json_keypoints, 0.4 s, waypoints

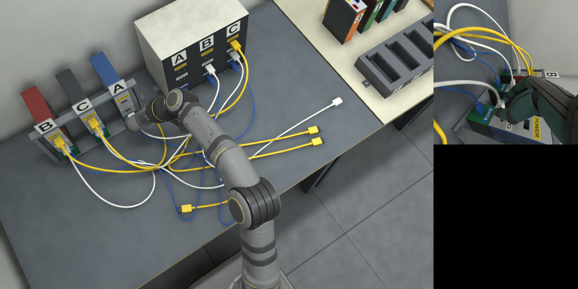R 631 18 102, 60 0 -80, 3 100 2, 6, tips 14 26 104, 13 52 105, 5 38 53. Base. Camera 87 99 1127, 32 -21 -92, -55 -83 0
{"arm": {"points": [558.8, 17.8, 198.1, 630.9, 4.8, 102.1, 631.6, 31.2, 102.7], "thumb": [13.6, 26.2, 104.1], "index": [13.2, 52.3, 104.8], "middle": [5.5, 38.0, 52.8]}, "base": [0.0, 0.0, 0.000]}

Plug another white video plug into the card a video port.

{"arm": {"points": [568.1, 17.6, 197.3, 641.2, 7.6, 102.1, 641.7, 27.6, 102.5], "thumb": [16.5, 53.2, 91.5], "index": [17.9, 26.6, 92.5], "middle": [5.5, 38.1, 52.7]}, "base": [0.1, 0.0, 0.000]}
